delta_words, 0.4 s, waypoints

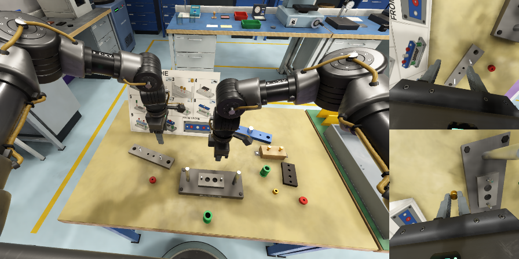R 93 556 348, 0 100 0, -8 0 -100, 17. L -131 519 427, 0 100 0, -8 0 -100, 62. Base. Camera 631, 0 75 66, 100 0 0

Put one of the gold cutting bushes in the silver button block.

R left 43 up 8 near 78 tipaway 0 close 16 L up 1 tipaway 0 B500500500
